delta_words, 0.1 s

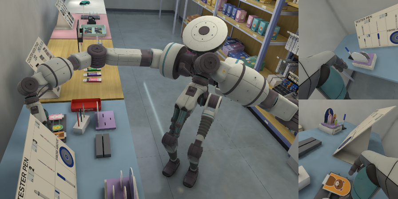R -443 840 919, 23 97 7, 28 0 -96, 45, tips 21 13 153, 21 103 155, 9 54 93. L 176 597 760, 0 100 0, 50 0 87, 119, tips 22 14 152, 30 -130 154, 6 -130 154. Base. Camera 887, 4 55 84, 100 -8 0

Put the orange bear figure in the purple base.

R right 9 away 2 tipaway 1 tipright 3 open 1t500500500i500501500m500500500 L right 0
